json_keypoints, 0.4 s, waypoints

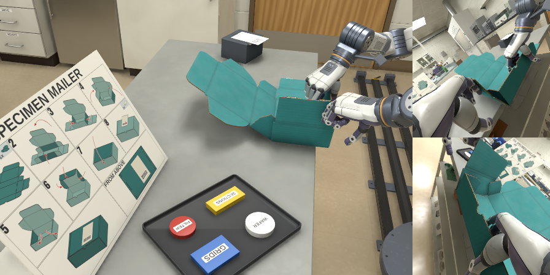R 523 -1 792, 3 3 -100, 65 76 4, 73, tips 14 -16 120, 15 100 125, 6 44 75, -10 40 66, -21 39 60. L 486 217 872, 29 -24 -93, -80 47 -37, 37, tips 15 -11 125, 15 -83 125, 6 -43 74, -10 -40 66, -21 -39 60. Base. Camera 564 1031 1374, 23 -79 -57, -96 -28 0
{"right": {"points": [519.4, -4.3, 912.0, 492.8, -36.0, 790.2, 553.3, 34.4, 794.1], "thumb": [14.4, -15.9, 119.8], "index": [15.2, 100.5, 124.8], "middle": [6.2, 43.5, 74.6], "ring": [-10.0, 39.8, 66.2], "little": [-21.5, 39.2, 59.8]}, "left": {"points": [450.6, 244.9, 983.3, 462.9, 230.0, 861.5, 508.4, 203.0, 882.7], "thumb": [14.9, -11.2, 124.6], "index": [15.0, -83.0, 125.2], "middle": [6.2, -43.5, 74.2], "ring": [-9.8, -40.1, 66.2], "little": [-21.2, -38.9, 59.7]}, "base": [0.0, 0.0, 0.000]}

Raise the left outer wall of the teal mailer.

{"right": {"points": [522.3, -2.3, 902.0, 496.5, -31.1, 782.0, 547.0, 27.6, 782.0], "thumb": [14.9, -16.2, 120.5], "index": [17.1, 91.5, 126.8], "middle": [6.3, 43.4, 74.9], "ring": [-10.2, 39.9, 66.0], "little": [-21.2, 38.4, 60.1]}, "left": {"points": [482.9, 198.2, 1002.4, 474.2, 207.1, 879.8, 515.0, 168.6, 887.1], "thumb": [14.9, -11.1, 124.6], "index": [15.0, -83.0, 126.2], "middle": [6.2, -43.6, 74.1], "ring": [-9.9, -41.0, 66.0], "little": [-21.0, -39.1, 59.2]}, "base": [0.0, 0.0, -0.001]}
